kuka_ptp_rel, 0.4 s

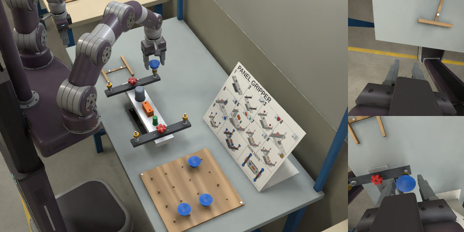R joints -28 49 19 65 0 46 -50, 506 45 157, 0 0 -100, 98 -21 1, 61. L joints 48 9 44 107 0 20 -59, 261 409 166, 0 0 -100, -21 -98 0, 37. Torso joints 818. Base. Camera -271 -1192 1448, 39 54 -74, 82 -58 0

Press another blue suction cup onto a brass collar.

R: PTP_REL {A1 0.17, A2 -1.35, A3 -0.39, A4 0.58, A5 0.58, A6 1.42, A7 -0.31}
L: PTP_REL {A1 0.03, A2 -0.06, A3 0.02, A4 0.07, A5 0.02, A6 -0.04, A7 -0.04}
